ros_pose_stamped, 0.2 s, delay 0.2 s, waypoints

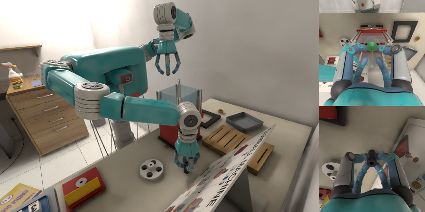R 579 -132 39, 0 -1 -100, 75 -66 0, 16, tips 0 -16 121, 15 0 121, 0 13 121, -14 0 121. L 396 37 334, 0 0 -100, -55 84 0, 34, tips 0 24 123, 23 0 123, 0 -24 123, -23 0 123. Base. Camera 760 -479 484, -57 69 -45, 79 61 -7
right_pose: {position: {x: 0.5792, y: -0.1320, z: 0.0393}, orientation: {x: 0.912, y: 0.411, z: -0.004, w: 0.002}}
right_gripper: {position: 0.0160}
right_thumb: {thumb_x: 0.0000, thumb_y: -0.0160, thumb_z: 0.1209}
right_index: {index_x: 0.0152, index_y: 0.0000, index_z: 0.1210}
right_middle: {middle_x: 0.0000, middle_y: 0.0134, middle_z: 0.1207}
right_ring: {ring_x: -0.0141, ring_y: 0.0000, ring_z: 0.1208}
left_pose: {position: {x: 0.3956, y: 0.0370, z: 0.3337}, orientation: {x: -0.286, y: 0.958, z: 0.001, w: 0.002}}
left_gripper: {position: 0.0341}
left_thumb: {thumb_x: 0.0000, thumb_y: 0.0238, thumb_z: 0.1227}
left_index: {index_x: 0.0234, index_y: 0.0000, index_z: 0.1228}
left_middle: {middle_x: 0.0000, middle_y: -0.0237, middle_z: 0.1232}
left_ring: {ring_x: -0.0232, ring_y: 0.0000, ring_z: 0.1228}
base: {forward: 0.0000, left: 0.0000, turn_left: 0.000}

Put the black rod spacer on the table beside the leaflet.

right_pose: {position: {x: 0.5796, y: -0.1320, z: 0.0380}, orientation: {x: 0.912, y: 0.411, z: -0.004, w: 0.002}}
right_gripper: {position: 0.0192}
right_thumb: {thumb_x: 0.0000, thumb_y: -0.0184, thumb_z: 0.1210}
right_index: {index_x: 0.0175, index_y: 0.0000, index_z: 0.1212}
right_middle: {middle_x: 0.0000, middle_y: 0.0156, middle_z: 0.1209}
right_ring: {ring_x: -0.0163, ring_y: 0.0000, ring_z: 0.1209}
left_pose: {position: {x: 0.3957, y: 0.0374, z: 0.3014}, orientation: {x: -0.286, y: 0.958, z: 0.001, w: 0.002}}
left_gripper: {position: 0.0345}
left_thumb: {thumb_x: 0.0000, thumb_y: 0.0240, thumb_z: 0.1228}
left_index: {index_x: 0.0237, index_y: 0.0000, index_z: 0.1229}
left_middle: {middle_x: 0.0000, middle_y: -0.0241, middle_z: 0.1228}
left_ring: {ring_x: -0.0242, ring_y: 0.0000, ring_z: 0.1230}
